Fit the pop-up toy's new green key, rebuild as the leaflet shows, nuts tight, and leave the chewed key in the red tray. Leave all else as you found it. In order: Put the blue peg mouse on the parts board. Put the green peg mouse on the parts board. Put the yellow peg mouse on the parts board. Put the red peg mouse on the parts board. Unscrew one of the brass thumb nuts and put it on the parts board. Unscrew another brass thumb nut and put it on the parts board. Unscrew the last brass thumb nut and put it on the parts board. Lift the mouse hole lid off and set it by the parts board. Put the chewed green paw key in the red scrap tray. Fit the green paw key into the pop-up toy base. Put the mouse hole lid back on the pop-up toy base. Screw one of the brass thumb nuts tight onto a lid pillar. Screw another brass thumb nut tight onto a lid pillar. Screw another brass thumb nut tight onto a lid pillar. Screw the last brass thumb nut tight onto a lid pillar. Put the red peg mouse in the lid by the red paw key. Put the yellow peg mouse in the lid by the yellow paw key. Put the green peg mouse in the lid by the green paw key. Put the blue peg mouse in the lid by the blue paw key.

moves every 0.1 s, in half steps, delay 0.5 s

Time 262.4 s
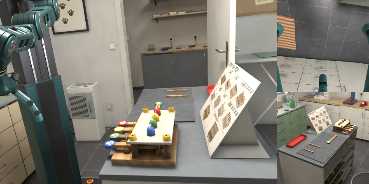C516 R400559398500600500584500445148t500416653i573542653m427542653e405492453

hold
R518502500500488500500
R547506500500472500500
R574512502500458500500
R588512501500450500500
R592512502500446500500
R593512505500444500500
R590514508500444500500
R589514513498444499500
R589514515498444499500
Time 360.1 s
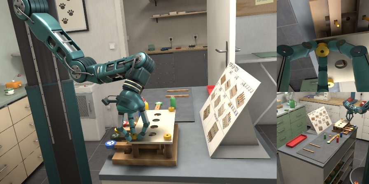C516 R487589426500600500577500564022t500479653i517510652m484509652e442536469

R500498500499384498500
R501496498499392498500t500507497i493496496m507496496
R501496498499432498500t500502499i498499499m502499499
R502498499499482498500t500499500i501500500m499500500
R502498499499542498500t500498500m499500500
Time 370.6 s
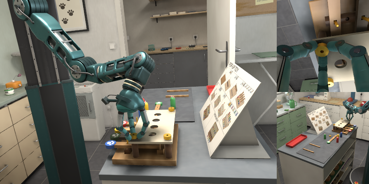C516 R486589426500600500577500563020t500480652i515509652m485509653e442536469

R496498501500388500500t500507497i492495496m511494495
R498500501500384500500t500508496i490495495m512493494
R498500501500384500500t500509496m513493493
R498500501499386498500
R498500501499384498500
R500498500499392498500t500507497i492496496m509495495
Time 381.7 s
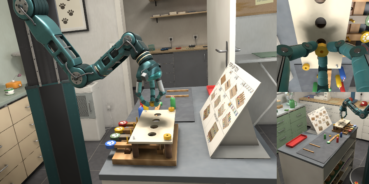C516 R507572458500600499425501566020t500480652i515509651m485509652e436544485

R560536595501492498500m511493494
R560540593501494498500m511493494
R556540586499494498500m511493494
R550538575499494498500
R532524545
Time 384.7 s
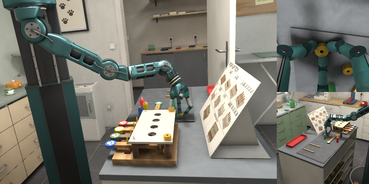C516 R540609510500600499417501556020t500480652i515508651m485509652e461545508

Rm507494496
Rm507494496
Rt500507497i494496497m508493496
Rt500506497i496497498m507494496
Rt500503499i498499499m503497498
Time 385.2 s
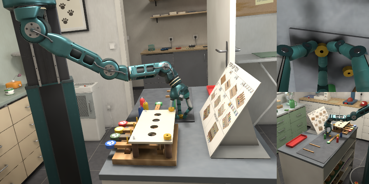C516 R540611510500600499417501556020t500480652i515509651m485509652e461544508

Rt500499500i501500500m500500499
Rt500499500m499500500
Rt500498500i502501500m499501500
R502492499t500498500i502501500m498501500
R500474500t500496500i503502500m497502500
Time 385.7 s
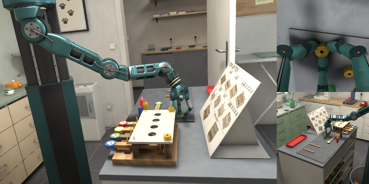C516 R540611510501600499417501556021t500479652i515509651m484509652e461544508

R501446498t500496500i505503500m494503500
R498420494500502500500i505503501m495503501
R495400481500508500500
R488396464501516502500
R482414437501528502500i502501500
R475444411500540500500
R469474392501546502500
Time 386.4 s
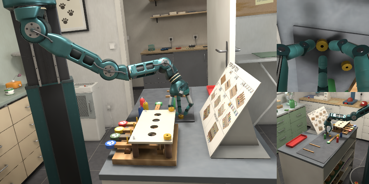C516 R541604509501600499417501556031t500474652i520511651m480512652e460545508

R467490385501550502500
R467498383501552502500
R465502385500552500500
R465500385500550500500
R467500385498550501500
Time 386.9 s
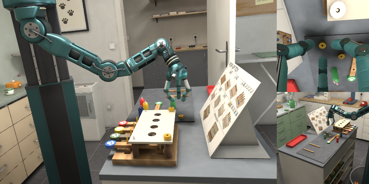C516 R536583494501600499432501574036t500473652i523513652m477513652e461545503

R467500385499550502500
R467500385501550502500
R467500383500550500500
R467498385498550501500
R467498391498548501500
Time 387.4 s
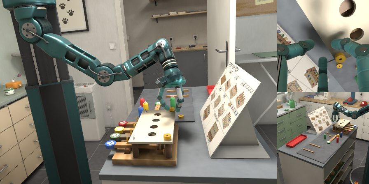C516 R527583464501600500473500596036t500473652i523513652m477513652e460547490

R469498397500546500500
R476500424500534500500
R490500465
R498500494
R501498502498500501500
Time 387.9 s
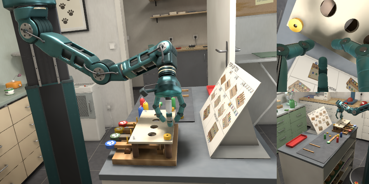C516 R518583433500600500518500598036t500473652i523513652m477513652e461541474

hold
hold
R500512500
R500532500
R501538502
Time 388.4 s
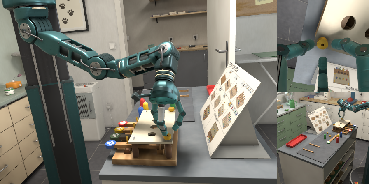C516 R514583421500600500537500593036t500473652i523513652m477513652e461534464

R500530500m501500500
R500516500t500505500i495497500m504497500
Rt500510500i491495500
Rt500506500m504497500
Rt500504500i496498500m505497500
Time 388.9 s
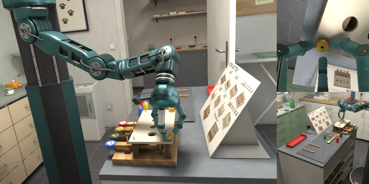C516 R514587421500600500537500593036t500473652i523513652m477513652e461534465

Rt500501499m501499499
Rt500505498i495497497m505497497
Rt500509496i490494495m508495495
Rt500511496i488493494m511494495
Rt500507497i493496496m506497497
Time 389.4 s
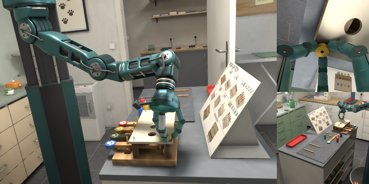C516 R514589421500600500537500593025t500479653i517510652m481511653e461535465

R501500502500472500500
R501500502502426499500
R501500502502396499500t500507497
R501500502500386500500t500509497i492495496m507496497
R501500502499386498500t500510496i491494495m508495496
R503500503501386498500m509494496
R505500505501414498500t500506498i497498499m506496498
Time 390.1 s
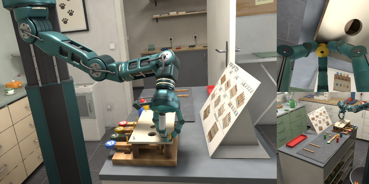C516 R514590421500600500530500595020t500480652i516509652m484509651e460537465

R506500507501458498500t500501499i504502502m504498499
R501502504502520499500t500496501i504502501m501499499
R499502504502576499500t500495501i503502501m500500499
R501500502500610500500t500496500i503501500m499501499
R500502500500620500500t500499500i502501501m499501501
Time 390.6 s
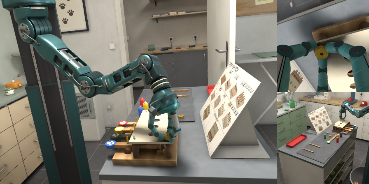C516 R514589420499600500438500578023t500477653i511507649m480512653e448551465

R501502498499618502500t500501500i498499501m502499501
R501498498499610502500t500504499i498499500m502499500
R500500500498592501500t500507497i494496497m506496497
R499500498498554501500t500509496i490494494m510494494
R499500496500508500500
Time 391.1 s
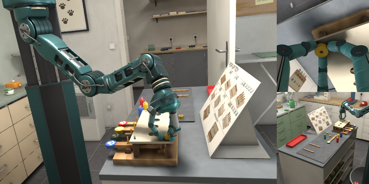C516 R514589421500600501462499592025t500477653i517510651m482510651e451549466

R499498496500458500500
R499498496500422500500
R499498498500398500500
R499498498502384499500
R499498498501378498500
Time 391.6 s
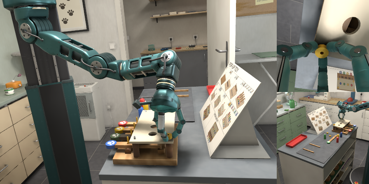C516 R515590421500600500545500590021t500480651i514508651m483510651e462532464

R499498498499376498500i493496496m509495496
R499498498499406496500t500503499i497498498m504498498
R500498500499456496500t500501500i501500500m499500500
R500498500499518498500t500499500
R501498502502576499500t500498500i502501500m499501500
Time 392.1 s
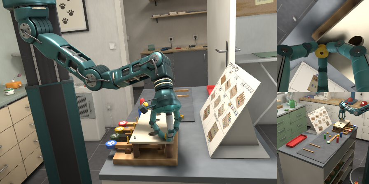C516 R514590421499600501479499598020t500481651i514508650m483510651e453546466

R501500502502610499500
R502500499498620501500t500498501i503502502m498501501
R502500499498618501500i499500502
R502498499498612501500
R500498500498594501500t500502500i499500500m501499500
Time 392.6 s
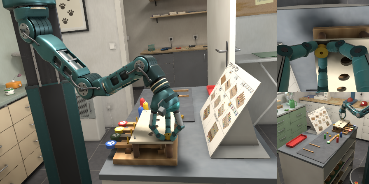C516 R514590421500600500430500571022t500479652i515509651m482511651e447552465

R500500500498552501500t500507498i495497498m507496498
R500500500500502500500t500510496i491495495m512493495
R500500500500452500500t500509496i489494494m512493494
R499500498500420500500
R500498500500398500500
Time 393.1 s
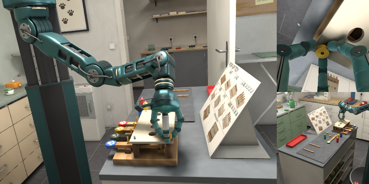C516 R514590421500600501524499597027t500476653i516509652m480512652e459539465

R500498500502386499500m510494495
R498498501500380500500
R498498501499380498500t500505498i492495496m509495496
R499498502499412498500t500502499i496498498m504498498
Rt500499500i501500500m499500500
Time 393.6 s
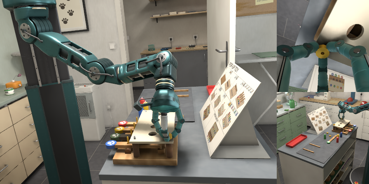C516 R514590421500600500516500599019t500482651i514508651m483510651e458540466

R497498503502526499500
R499500502502582499500t500499500i502501500m499501500
R501500502500612500500t500499500i502501500m498501500
R502500501500622500500t500498501i501501501m499500501
R500500500500618500500t500498501i498499501m503498501
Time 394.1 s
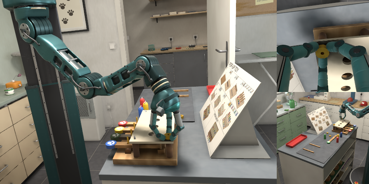C516 R515590420500600499427500569020t500482651i514508651m483510651e447552465

R500498500499612502500i498499501m503498501
R500498500499588502500m504498500
R499500498498548501500t500503499i497498498m503498498
R499502496500498500500t500507498i493496496m508495496
R499500498500448500500t500510496i488493493m513493493
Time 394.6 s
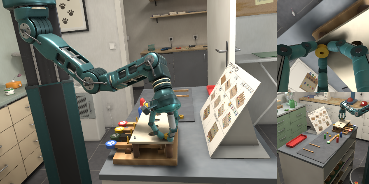C516 R514590421500600501486499599026t500478652i517510652m480511652e454546466

R498500499500416500500
R498500499500396500500
R498498499500384500500
R498498499500378500500
R498498499499380498500t500506497i491495495m509495495
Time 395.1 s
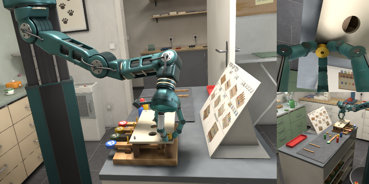C516 R515590421500600500542500591022t500480652i515509652m482510652e462533464

R499498498499416498500t500503499i497498498m504498498
R499498498499466498500t500501500i501500500m499500500
R500498500499530498500t500499500i502501500m499501500
R500500500500584500500t500499500i502501500m498501500
R501500502500614500500t500498499i503501500m498501500
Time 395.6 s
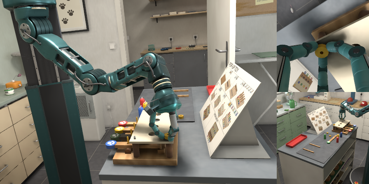C516 R514590421499600501454499589020t500480651i514508651m483510652e450550466

R502498501500622500500t500499500i501500501
R504498499500618500500t500501500i498499500m503498499
R501498498498612501500t500506499i493496497m508495497
R500498500498584501500t500509497i489494495m512493495
R500498500498542501500t500508497i489494495m512493495
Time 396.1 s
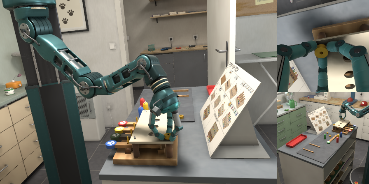C516 R514590421499600500446499584024t500478652i515509651m481511652e449551466

R499498498500492500500i490494495
R499498498500444500500t500502499i494497497m507496497
R499498498500414500500
R500498500500396500500t500503499i493496496m508496496
R500500500500384500500t500504498m509495495
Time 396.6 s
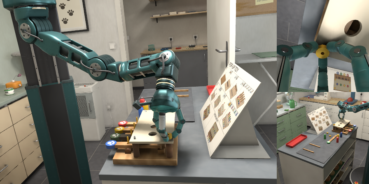C516 R514590421500600500541500591020t500481651i514508651m482510652e462534464

R498500501499378498500t500505498i491495495m510494495
R498498501501384498500i492496496m508495496
R498498501500422500500t500502500i497498499m503498499
R499498502500474500500t500499500i501500500m499500500
R499498502502538499500t500498500i501501500m499501500
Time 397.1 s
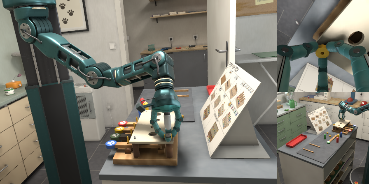C516 R514589421499600500503500600020t500481651i514508651m482510652e455544466

R499500502502590499500t500498500i502501500m498501500
R501500502500616500500t500498500i502501500m498501500
R501500502498622501500t500500501i500500501m501500501
R502500499499618502500t500503501i499499501m503498501
R499500498499612502500
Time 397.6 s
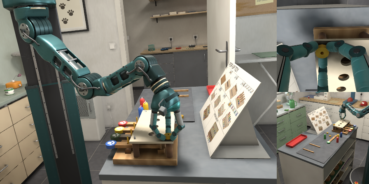C516 R515589420500600499425500566021t500481652i514508652m482511652e447552464

R498498499498580501500t500504500i500500501m504498500
R498498499498538501500t500502499i495497498m504497498
Rt500505497i490494495m510495495
Rt500503498i493496496m508496496
Rt500504497i492496495m509495495
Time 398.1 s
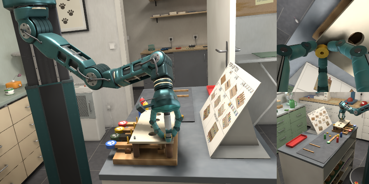C516 R515589421500600501511499599024t500479652i516509652m481511653e457542466

R500500500500470500500t500505497i491495495m510494494
R502500501500428500500t500507497i490494495m511493494
R502498501500396500500t500506498m509494496
R502498499500382500500t500505498i492495496m507496497
R502498499500378500500t500507497i491495495m508495496
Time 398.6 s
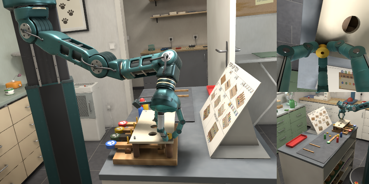C516 R515589421500600500546500589021t500481652i515509652m482510653e462532464

R501498502500378500500t500508497i490494495m510494495
R502498501499400498500t500504498i494497497m505497497
R502498501499446498500t500501500i499500500m501500500
R501498502501506498500t500499500i501500500m499501500
R501500502502568499500t500498500i501500500m498501500
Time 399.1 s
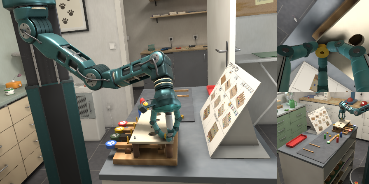C516 R515589421499600500482499598020t500481652i515508652m483510652e454546466

R501500502501606502500t500498500i501501500m498501500
R501500502501620502500t500497500i502501500m497502500
R500500500498620501500t500499501i499500500m503498501
R499500498498614501500
R498500499499598502500i499500500m504498500
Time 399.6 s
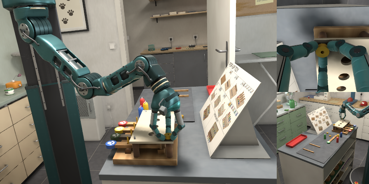C516 R515589421500600500428500569022t500480652i516509653m483510652e448552465

R498498499499562502500t500503499i496498499m503498499
R498498499499520502500t500507497i491495496m507496496
R500500500500468500500t500511496i487492494m511494494
R500500500500430500500t500508497i489494495
R500498500500406500500t500508497i488493494
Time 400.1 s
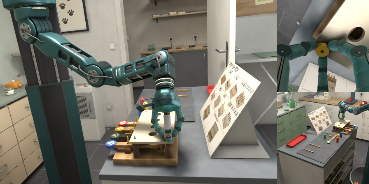C516 R515589421501600501519499598025t500477653i517510653m483510653e459539466

R500500500500392500500t500509496m511494494
R500500500501382498500
R500498500501378498500i488493493
R500498500499396498500t500505498i492496496m507496497
R502498499498442499500t500501500i499499500m501499500
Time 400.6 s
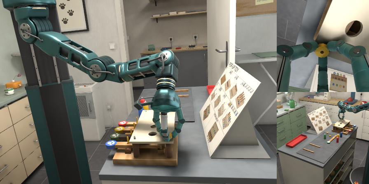C516 R515589421500600500522500598020t500480652i515509652m485509652e459538466

R501498502500500500500t500499500i501500500m499500500
R501500502502562499500t500498500i501501500m499501500
R501500502502604499500t500498499i501501499m498501499
R500500500500622500500t500497500i502501500m498501500
R499500498499622502500t500504500i499500500m502499500
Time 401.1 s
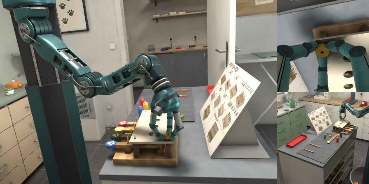C516 R515589421500600500429500571020t500480652i515509652m484509652e448551465

R499500498499614502500t500504500i500500501
R500498500499602502500t500504500i499500500
R498498501499566502500t500501499i497498498m501499499
R498498501499524502500t500504498i493496496m506496497
R498500501498472501500t500508496i489493494m511494494
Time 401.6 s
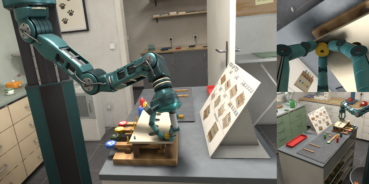C516 R515589421501600501475499597025t500477652i517510652m482510652e453547466

R498500501500432500500t500509496i489494495m512493494
R498498501500408500500t500506498i493496497m507496497
R498498499500394500500t500507498i492495497m508495496
R498498499500384500500t500508497i491494496m510494495
R498500499500378500500t500509496i489494495
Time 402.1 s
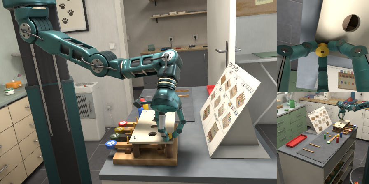C516 R515589421500600500545500590022t500479652i516509652m484509652e463531464

R499500498499392498500t500506498i493496497m507496497
R499498498499436498500t500501499i499499499m502499499
R499498498501494498500t500499500i501500500m499500500
R500500500502556499500t500498500i501501500m499501500
R500500500502600499500t500498500i502501500m498501500
